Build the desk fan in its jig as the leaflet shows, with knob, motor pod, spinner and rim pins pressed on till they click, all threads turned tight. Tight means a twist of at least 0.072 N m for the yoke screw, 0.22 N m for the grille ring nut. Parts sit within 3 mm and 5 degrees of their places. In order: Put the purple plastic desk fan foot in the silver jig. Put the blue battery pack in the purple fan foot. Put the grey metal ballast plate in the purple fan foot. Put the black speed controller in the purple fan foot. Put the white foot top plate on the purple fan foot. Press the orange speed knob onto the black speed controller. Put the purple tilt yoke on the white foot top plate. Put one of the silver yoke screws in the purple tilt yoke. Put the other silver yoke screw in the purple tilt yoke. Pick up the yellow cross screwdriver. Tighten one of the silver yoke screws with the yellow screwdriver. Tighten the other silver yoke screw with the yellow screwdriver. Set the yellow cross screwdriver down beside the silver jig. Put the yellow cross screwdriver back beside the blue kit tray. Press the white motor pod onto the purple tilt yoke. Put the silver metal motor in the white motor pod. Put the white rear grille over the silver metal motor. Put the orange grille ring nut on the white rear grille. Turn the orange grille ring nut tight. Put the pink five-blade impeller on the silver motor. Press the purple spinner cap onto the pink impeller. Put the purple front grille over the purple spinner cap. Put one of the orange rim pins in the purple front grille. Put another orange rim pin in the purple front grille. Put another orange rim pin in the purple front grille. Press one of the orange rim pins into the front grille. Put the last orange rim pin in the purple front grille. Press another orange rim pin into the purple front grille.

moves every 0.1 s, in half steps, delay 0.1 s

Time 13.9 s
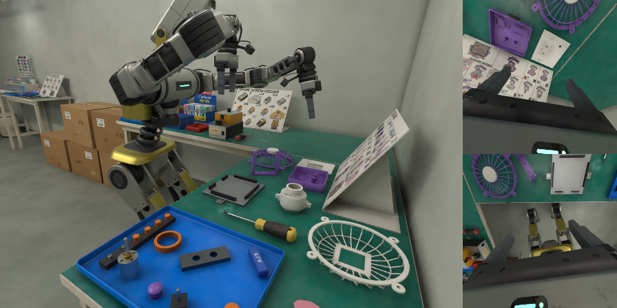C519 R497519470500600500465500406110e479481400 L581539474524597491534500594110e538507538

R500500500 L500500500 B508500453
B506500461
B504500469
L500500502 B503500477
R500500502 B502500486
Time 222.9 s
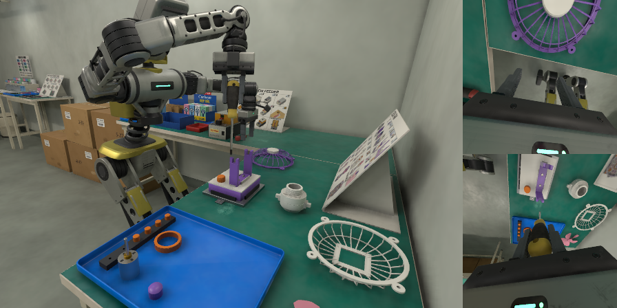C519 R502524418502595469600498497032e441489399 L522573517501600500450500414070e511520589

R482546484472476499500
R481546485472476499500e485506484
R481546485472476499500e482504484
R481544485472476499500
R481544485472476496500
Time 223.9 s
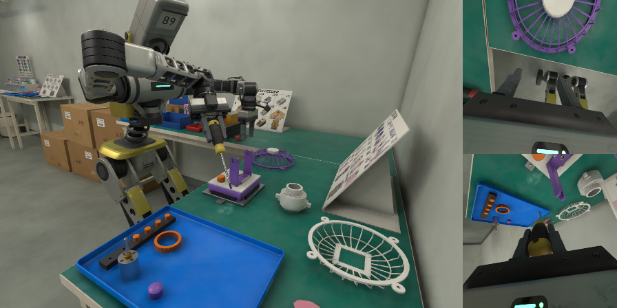C519 R492549410534566433590498543032e433496389 L522573518501600500450500414070e511520589

R483542488475476488500
R485542490474476486500
R485542490475476485500
R483542491477476484500
R485542492479474481500
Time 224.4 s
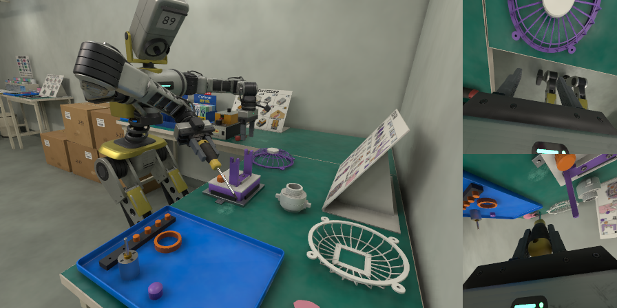C519 R488560407557544430578499563032e431502387 L522573517501600500450500414070e511520589

R486542494481474480500
R485542492482476478500e481560482
R483542494481476477500e468578475
R483542494481474477500e461576479 Le499500499
R485542495480474478500e457568483
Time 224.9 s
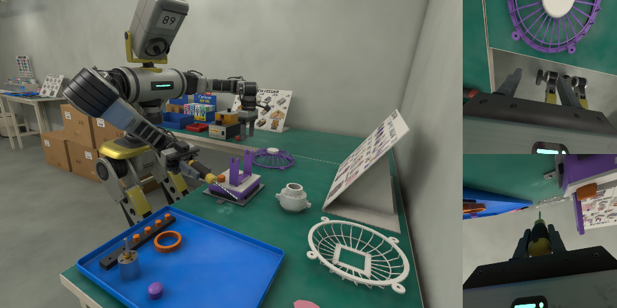C519 R484572405578519441561498579032e425518382 L521573517500600500450500414070e511520589

R485548498484478482500e459570492
R489558500489484485500e465572497
R494562500495492491500e470568503
R499560501e473562506
R500542500e483544508
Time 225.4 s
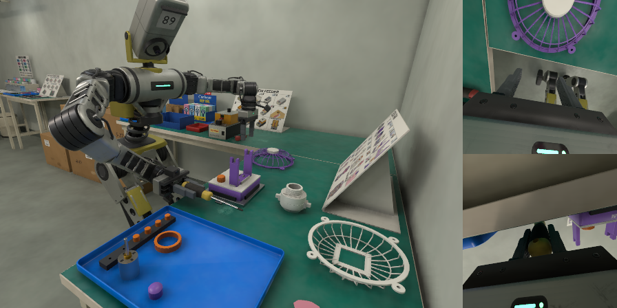C519 R481587405586506449551500586032e416536382 L522573517501600500450500414070e511520589

R500524500e487524504
R500510500e493510501
R500504500
hold
hold
hold
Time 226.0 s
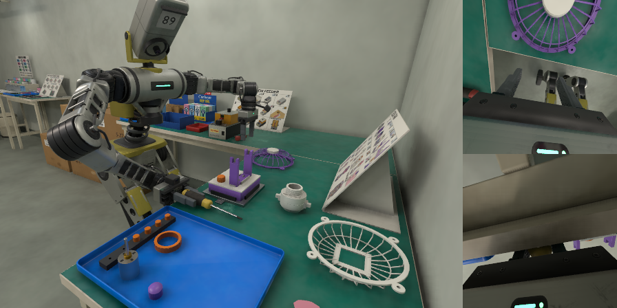C519 R481590405586506449551500586032e414539382 L522573518501600500450500414070e511520589

R500502500499500499500
R500504500e490510501
R500506500e484514501
R500504500e487512501
R500504500
hold
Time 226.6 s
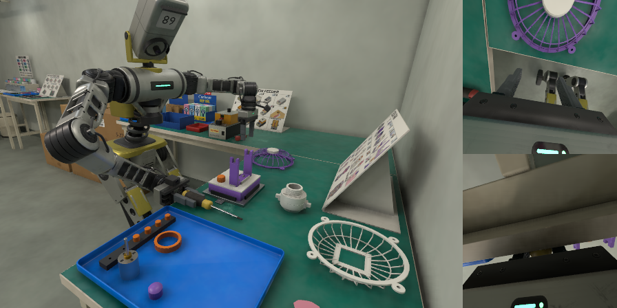C519 R481591405586504449551500586032e412542382 L521573518501600500450500414070e511520589

hold
R500500500500500500500
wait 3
R500500500500500500517
hold
hold
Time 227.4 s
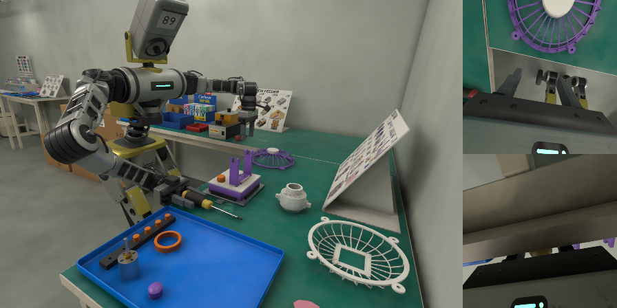C519 R481591405586504449551500586049e412542382 L522573517501600500450500414070e511520589

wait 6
R499500501499500501500
hold
hold
hold
R501500499
R506500497 B498500500
R510500493 B494500500
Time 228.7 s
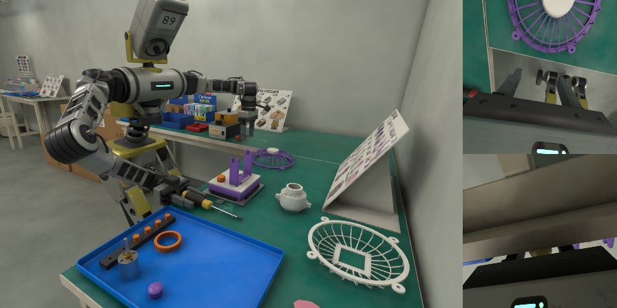C519 R481591405586505449551501586049e412542383 L521573518500600500450500414070e510520589

R514500492 B491500500
R517500489 B489500500
R523500487 B487500500
R524500488 B486500500
R523500487 B486500500
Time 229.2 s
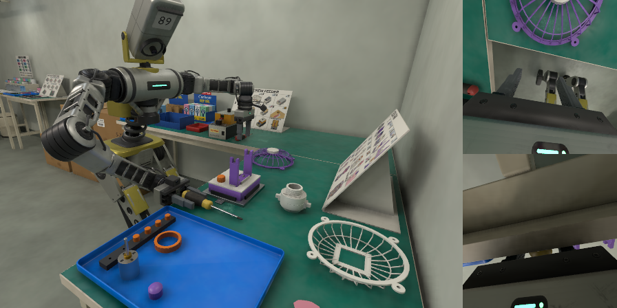C519 R481591405586504449551501586049e408541386 L516573521501600500450500414070e505520592

R523500487 B487500500
R522500488 B488500500
R516500491 B490500500
R510500493 B492500500
R507500496 B495500500
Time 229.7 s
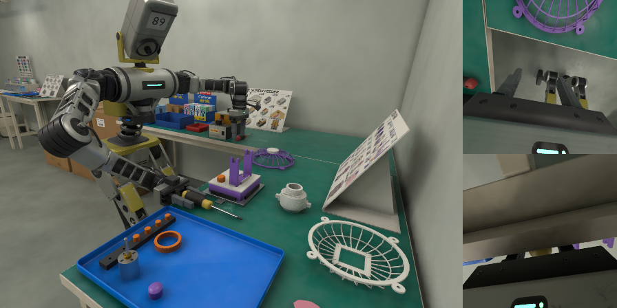C519 R481591405586505449551501586049e404540389 L511573524501600500450500414070e500520595

hold
hold
hold
R503500497 B498500500
R507500496 B496500500
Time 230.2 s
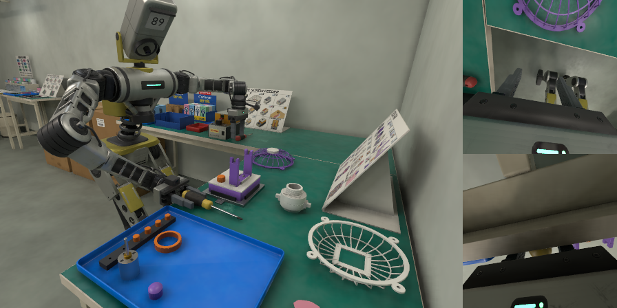C519 R481591405586505449551501586049e404540389 L510573524500600500450500414070e499520595

R513500493 B493500500
R517500492 B490500500
R520500489 B487500500
R522500488 B486500500
R522500485 B486500500
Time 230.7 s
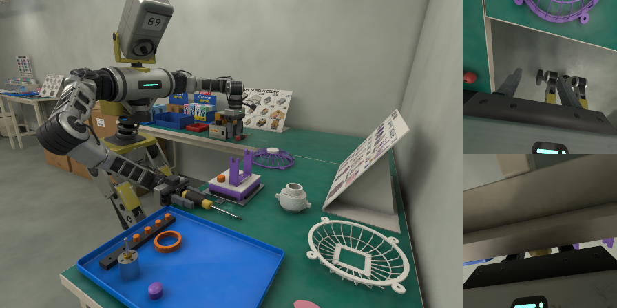C519 R481591405586504449551501586049e400540392 L505573527501600500450500414070e495520598

R522500485 B486500500
R522500488 B487500500
R520500489 B489500500
R516500491 B491500500
R509500495 B494500500
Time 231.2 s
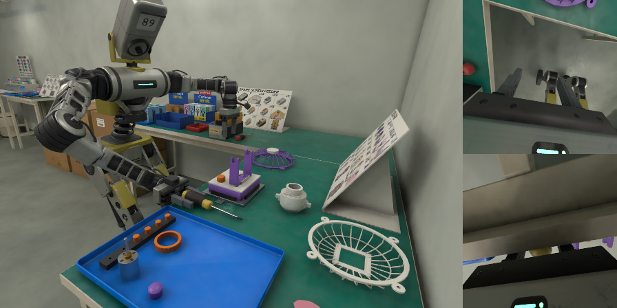C519 R481591405586505449551501586049e397539396 L500573530501600500450500414070e489520601

R504500499
hold
hold
hold
hold
R500488500
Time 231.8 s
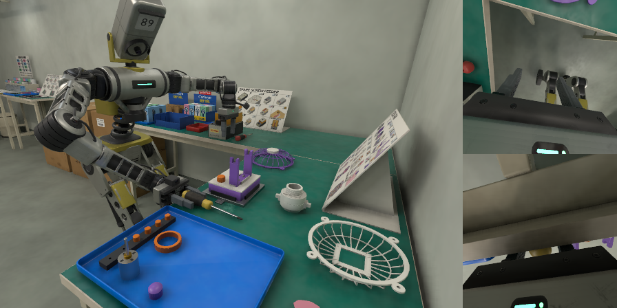C519 R481591405586505449551501586049e396539396 L499573530501600500450500414070e488520602

R500474500e482496492
R500456500e472490488
R497446500501500501500
R491446505505500509500
R481458512509500516500
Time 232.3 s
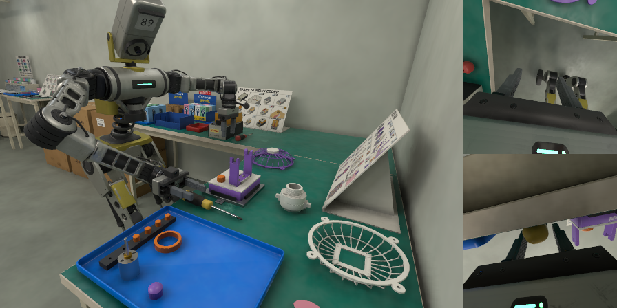C519 R480581405586506449551500586049e390534393 L499573530501600500450500414070e488520602

R473476515515500525500
R468492519517500530500
R465500521519500532500
R462502521520500533500
R461502520520500533500
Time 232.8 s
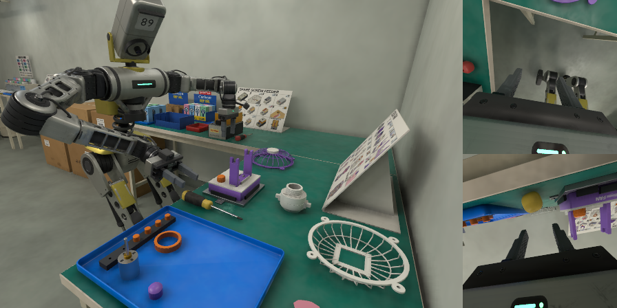C519 R472577410581535452551500586049e383525390 L499573530500600500450500414070e488520602

R461502523520500533500e482462492
R461504523520500533500
R461504523519500535500
R460504521519500535500
R460504521520500533500
